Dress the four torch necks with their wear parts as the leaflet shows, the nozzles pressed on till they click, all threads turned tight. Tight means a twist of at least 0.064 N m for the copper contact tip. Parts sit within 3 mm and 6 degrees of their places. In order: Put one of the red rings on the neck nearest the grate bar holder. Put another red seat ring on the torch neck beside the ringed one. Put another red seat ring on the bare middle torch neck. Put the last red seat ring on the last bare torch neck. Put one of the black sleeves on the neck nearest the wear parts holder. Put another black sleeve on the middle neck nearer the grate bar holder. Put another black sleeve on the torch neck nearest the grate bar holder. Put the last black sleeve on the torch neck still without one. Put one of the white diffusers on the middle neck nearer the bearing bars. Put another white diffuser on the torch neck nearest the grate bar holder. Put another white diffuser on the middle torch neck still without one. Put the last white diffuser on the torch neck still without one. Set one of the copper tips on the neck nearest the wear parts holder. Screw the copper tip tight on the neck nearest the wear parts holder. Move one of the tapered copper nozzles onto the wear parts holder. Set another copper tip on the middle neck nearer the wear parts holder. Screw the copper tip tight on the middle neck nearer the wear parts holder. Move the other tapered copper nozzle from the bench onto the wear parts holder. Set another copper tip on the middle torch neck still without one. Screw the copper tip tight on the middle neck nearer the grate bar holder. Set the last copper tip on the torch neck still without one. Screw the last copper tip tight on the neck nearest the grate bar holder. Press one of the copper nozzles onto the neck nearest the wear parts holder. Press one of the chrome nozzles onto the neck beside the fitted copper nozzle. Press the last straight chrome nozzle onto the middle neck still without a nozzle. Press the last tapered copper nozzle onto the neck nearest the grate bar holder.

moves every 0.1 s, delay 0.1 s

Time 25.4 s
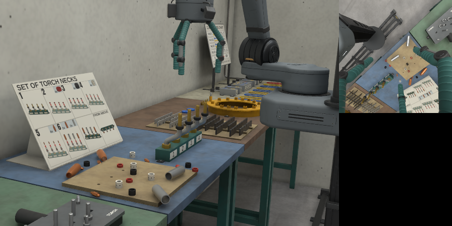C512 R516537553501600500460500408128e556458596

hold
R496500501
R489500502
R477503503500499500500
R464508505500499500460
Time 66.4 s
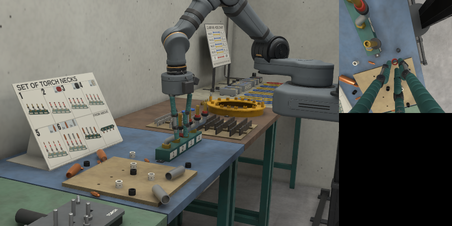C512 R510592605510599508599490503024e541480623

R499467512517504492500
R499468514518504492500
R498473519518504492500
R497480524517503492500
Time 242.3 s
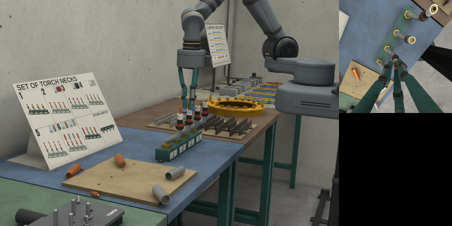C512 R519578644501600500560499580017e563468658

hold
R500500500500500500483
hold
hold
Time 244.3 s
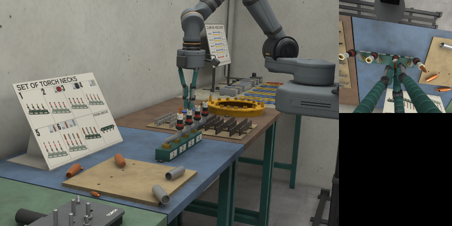C512 R519578644502600500536500407009e563468658

R499500499500553501500e502502502
R499500499500553500500
R499500499500553501500
R499500499501553501500
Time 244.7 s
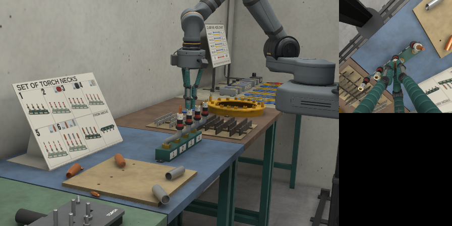C512 R519578644501600500457500410009e563469659

R499500499501552500500
R499500499500552500500
R499500499500553501500
R499500499500553501500
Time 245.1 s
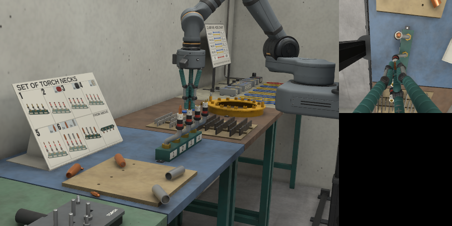C512 R519578644501600500405501468009e563468659

R499500499500553500500
R499500499501553500500
R499500499501553500500
R499500499500553500500e502502502
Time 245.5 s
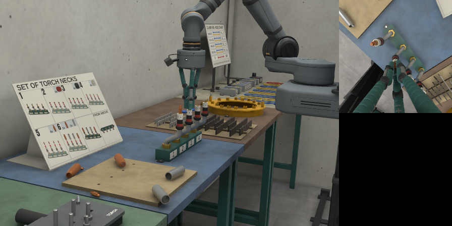C512 R519578644501600500411501546009e563468659

R499500499500553500500
R500500499501541500500
R499500499501519500500
R499500499500505500500
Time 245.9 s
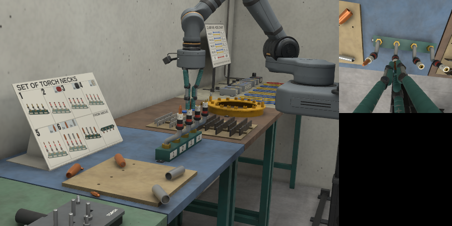C512 R519578644501600500458501591009e563468659

hold
hold
R499500499500499500510
R499500499500499500508
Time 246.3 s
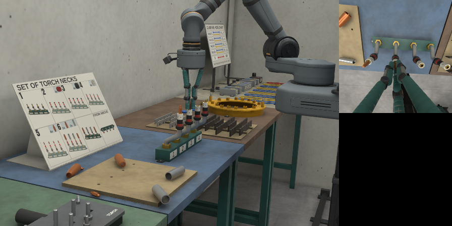C512 R519578644501600500460501592009e563468659

hold
hold
R501500501500488500500
R501500501500467500500
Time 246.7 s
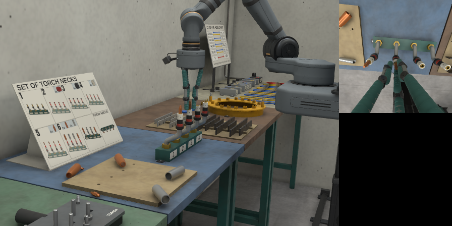C512 R519578644501600500458501591017e563468659

R500500500499452500500
R500500500499447500500
R500500500500446500500
R500500500500447500500
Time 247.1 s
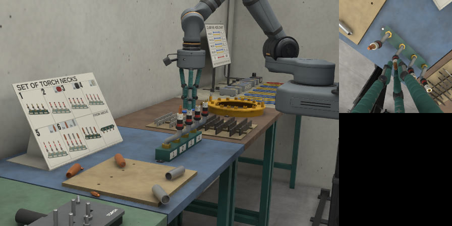C512 R519578644501600500409501541017e563468659

R500500500500447499500
R500500500500447499500
R500500500499447500500
R500500500499448500500
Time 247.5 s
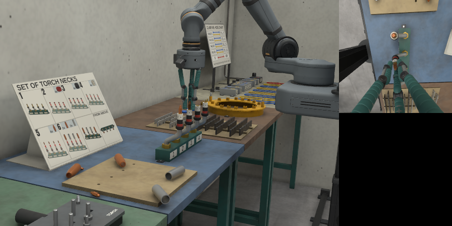C512 R519578644501600500407501462017e563468658

R501500501500447500500
R500501500500447500500
R500501500500447499500
R500500500500447499500
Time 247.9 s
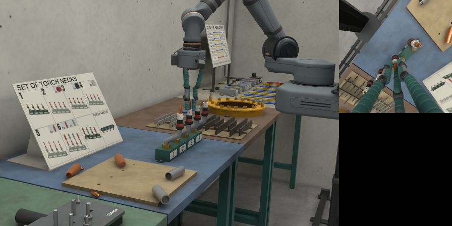C512 R519578644501600500463500407017e563468658

R500500500499447500500
R500500500499447500500
R500500500500447500500e501502501
R499500500500448500500
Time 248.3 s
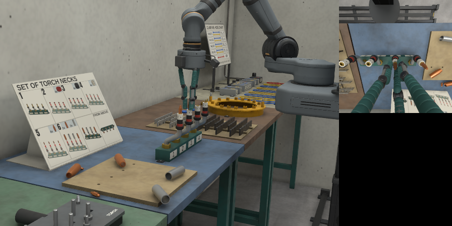C512 R519578644501600500541499409017e563468659

R500500500500447499500
R500500500500447499500
R500500500500447500500
R500500500500447500500
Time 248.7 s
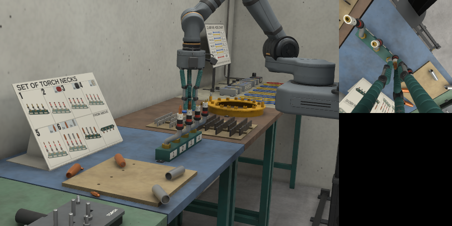C512 R519578644501600500594499466017e563468659

R500499500500447500500
R500500500500447499500
R500500500500447499500
R500500500499447500500
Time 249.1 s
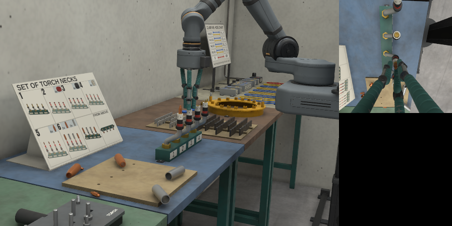C512 R519578644501600500589499545017e563468659

R500500500499459500500
R501500501500481500500
R500500500
hold
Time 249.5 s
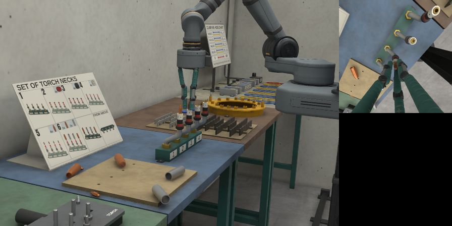C512 R519578644501600500559500581017e563468659

R500500500500500500483
hold
R500500500
hold
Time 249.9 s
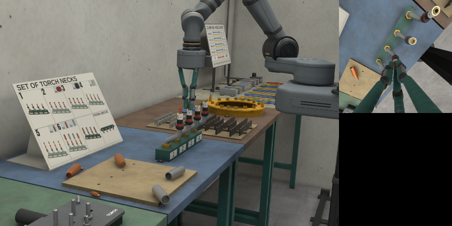C512 R519578644501600500559500581010e563468659

hold
hold
R500500499500504500500
R500500499500522500500
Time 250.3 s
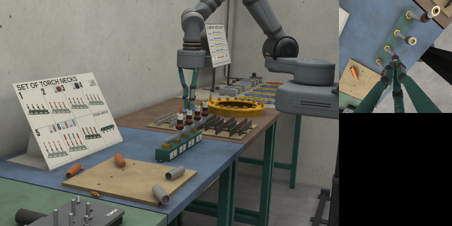C512 R519578644501600500560500580009e563468659

R499500499500541500500e500503501
R499500499501551500500
R500500499501553500500
R499500499500553500500
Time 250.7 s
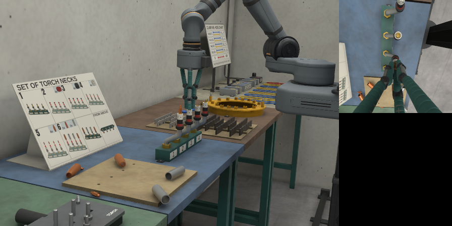C512 R519578644501600500595499531009e563468659

R499500499500552500500
R499500499500552501500
R499500499500553501500
R499500499500552500500
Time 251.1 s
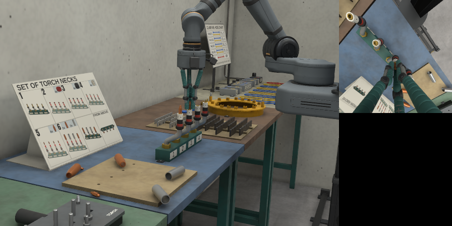C512 R519578644501600500588499453009e563468659

R499500499500552500500
R499500499500553500500e502501502
R499500499500552500500
R499500499501553501500
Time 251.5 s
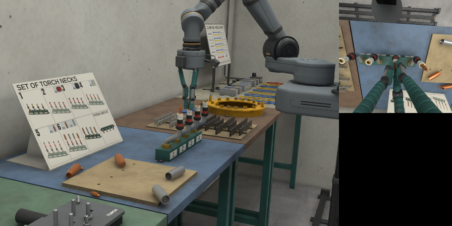C512 R519578644501600500528499404009e563468659

R499500499501553501500
R499500499500552500500
R499500499500552500500
R499500499500552501500
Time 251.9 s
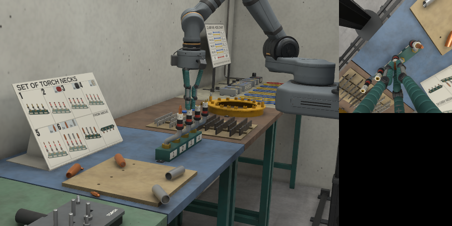C512 R519578644501600500451501413009e563468659

R499500499500552501500
R499500499500552500500
R499500499501553500500e502503501
R499500499501553500500
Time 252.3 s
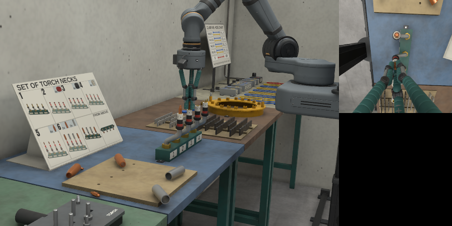C512 R519578644501600500404501473009e562468659

R500500499500549501500
R499500499500531501500
R499500499500511500500
R499500499500502500500
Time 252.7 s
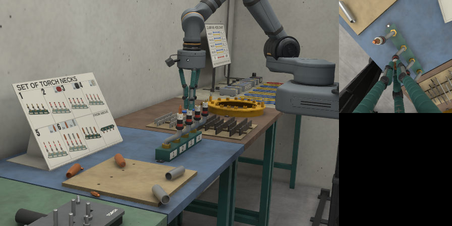C512 R519578644501600500404501529010e563469659

hold
hold
R499500499500500500524
hold
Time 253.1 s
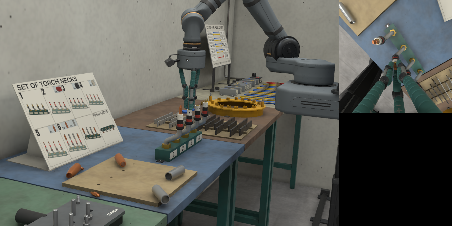C512 R519578644501600500405501530011e563469659

hold
hold
hold
hold
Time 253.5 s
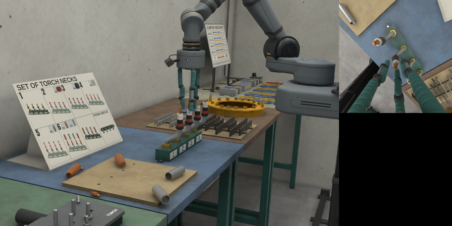C512 R519578644501600500405501530034e563469659

hold
hold
R500495500
R500489500
R500480500
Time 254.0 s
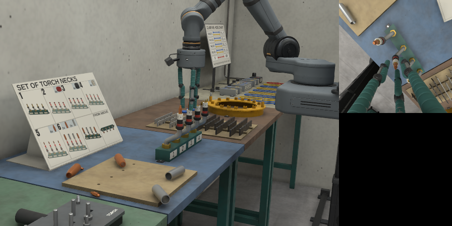C512 R519577644501600500405501530034e563468659

R500474500
R500474501
R500478501
R500484500
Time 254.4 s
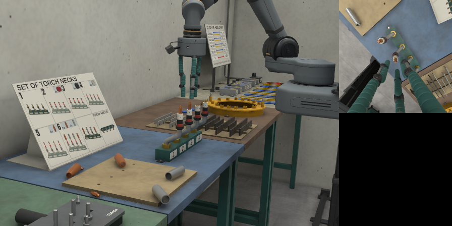C512 R519566644501600500405501530034e568465660

R500491499
R500496500
hold
hold
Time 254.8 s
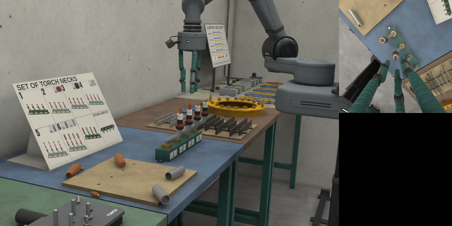C512 R519562644501600500405501530034e569463660

hold
B500503500
B500509500
B500519500
B500529500
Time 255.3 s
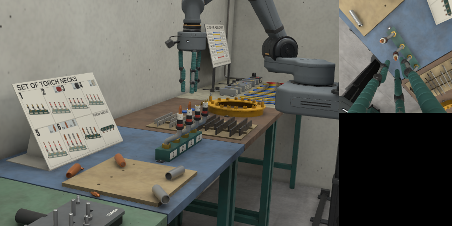C512 R519562643501600500405501530034e568463659

B500538500
B499546500
B499553500
B500559500
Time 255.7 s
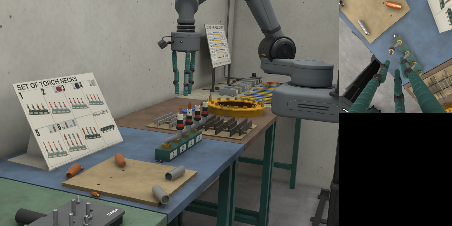C512 R512563628501600500405501530034e562463645

B500563500
B500565500
B499567500
B499567500
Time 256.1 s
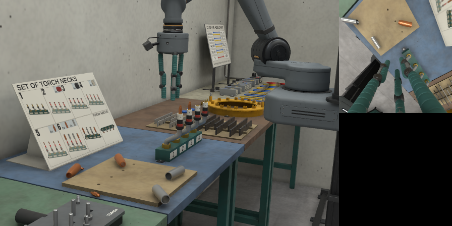C512 R501563603501600500405501530034e551463620

B500566500
B500563500
B499559500
B499552500
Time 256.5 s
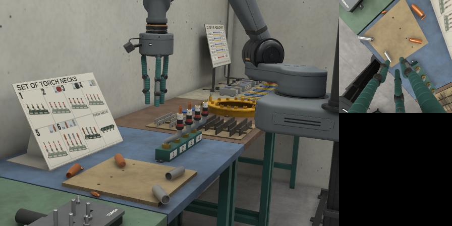C512 R489563576501600500405501530034e539463593

B500546500
B500538500
B500529500
B500519500
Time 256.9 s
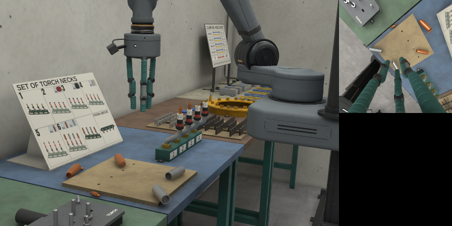C512 R481562557501600500405501530034e531464574

B500510500
hold
hold
hold
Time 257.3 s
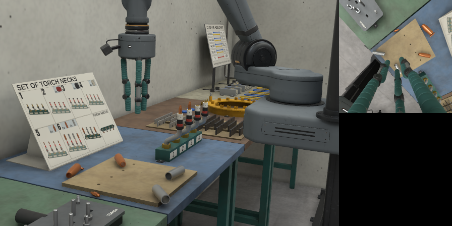C512 R479562552501600500405501530034e529464569

hold
hold
hold
hold
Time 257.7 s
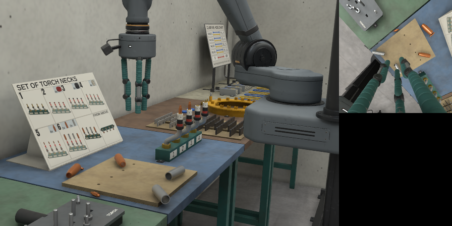C512 R479562553501600500405501530034e529464569

R499500501
R494500503500502500500
R486500507500505500500
R474502513500509500500
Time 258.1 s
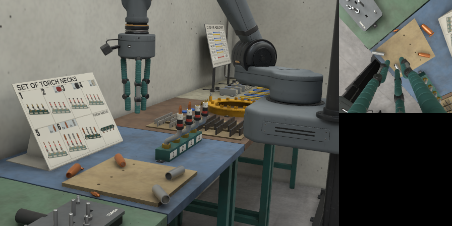C512 R478562553501600500405501531034e528464569

R463505519500513501514
R457510522500515501500
R456514523500516501500
R457520522501516501500
